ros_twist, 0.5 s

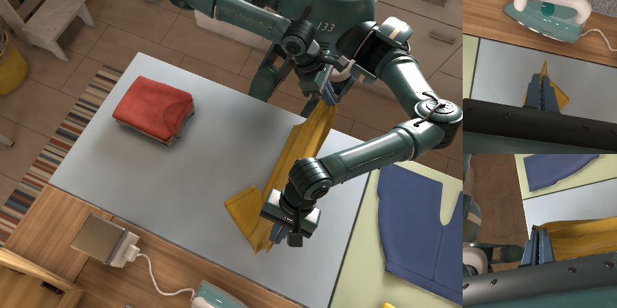R 251 191 231, -13 62 -77, 96 26 5, 2. L 626 299 226, 40 11 -91, 27 -96 0, 4. Base. Camera 780 275 978, -30 -23 -93, -65 76 2

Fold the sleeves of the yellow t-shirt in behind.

right_twist: {linear: {x: -0.004, y: 0.015, z: 0.124}, angular: {x: 0.06, y: 0.04, z: 0.02}}
right_gripper: {position: 0.000}
left_twist: {linear: {x: -0.003, y: 0.015, z: 0.121}, angular: {x: 0.03, y: -0.08, z: 0.00}}
left_gripper: {position: 0.003}
cmd_vel: {linear: {x: 0.000, y: 0.000}, angular: {z: 0.000}}
